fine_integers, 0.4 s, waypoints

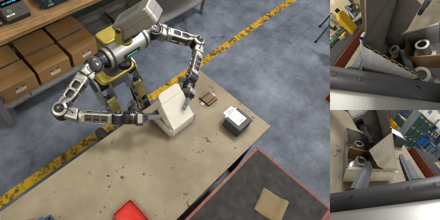R 456 -137 128, 47 86 -21, 69 -21 69, 59. L 502 11 108, 41 -89 -20, -70 -17 -69, 58. Base. Camera 1025 -786 1429, -35 45 -82, 70 70 8
45638,-13669,12816,-13850,-18525,-18478,5931,50191,1072,10809,13051,-18706,18241,5768,0,0,0

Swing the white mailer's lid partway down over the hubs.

48831,-14499,16652,-15602,-19496,-15931,5931,49315,2802,11137,13256,-18598,18122,5782,-1,-1,1
